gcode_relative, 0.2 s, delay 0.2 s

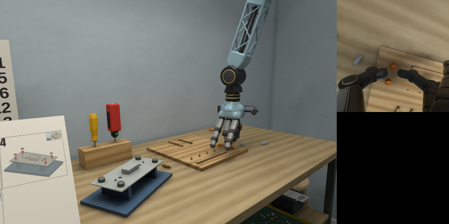R 493 -480 45, -1 1 -100, 17 99 1, 21, tips 0 -24 158, 30 124 157, 0 21 160, -30 124 157. Camera 296 537 349, 43 -89 -17, -90 -43 -2

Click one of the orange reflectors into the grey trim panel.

G91 G1 X0.3 Y-0.2 Z-0.6 A0.0 B0.0 C0.0 S21.3
